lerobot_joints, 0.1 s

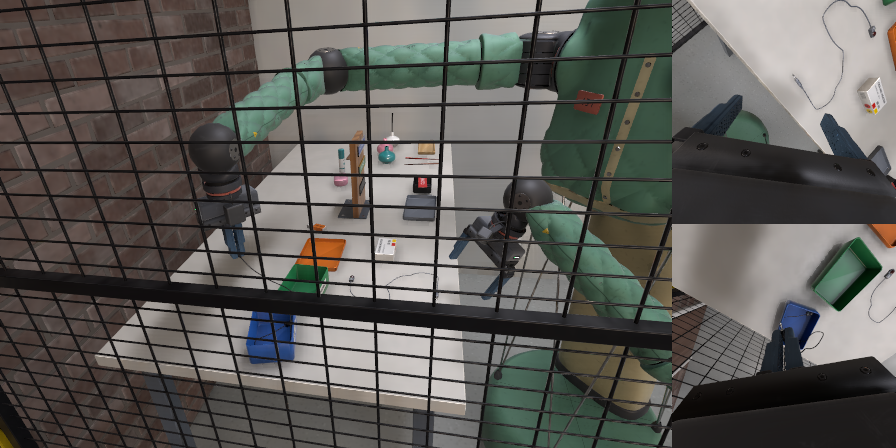R joints 92 34 -97 80 -88 84 -53, 924 -193 202, -1 0 -100, -99 -14 1, 5. L joints 21 24 -53 140 26 -103 70, 465 -29 74, 30 -31 -90, -5 -95 31, 110. Torso joints 708. Camera 1039 544 621, -37 -81 -47, -89 44 -7
{"right_j1.pos": 91.8, "right_j2.pos": 34.3, "right_j3.pos": -97.1, "right_j4.pos": 79.7, "right_j5.pos": -87.8, "right_j6.pos": 84.3, "right_j7.pos": -52.7, "right_grip.pos": 5, "left_j1.pos": 20.7, "left_j2.pos": 24.3, "left_j3.pos": -53.0, "left_j4.pos": 139.9, "left_j5.pos": 26.0, "left_j6.pos": -103.2, "left_j7.pos": 70.2, "left_grip.pos": 100, "t1.pos": 707.7}

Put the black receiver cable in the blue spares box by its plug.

{"right_j1.pos": 89.6, "right_j2.pos": 32.9, "right_j3.pos": -97.6, "right_j4.pos": 76.5, "right_j5.pos": -89.1, "right_j6.pos": 82.1, "right_j7.pos": -38.8, "right_grip.pos": 0, "left_j1.pos": 20.7, "left_j2.pos": 24.3, "left_j3.pos": -53.0, "left_j4.pos": 139.9, "left_j5.pos": 26.0, "left_j6.pos": -103.2, "left_j7.pos": 70.2, "left_grip.pos": 100, "t1.pos": 707.8}
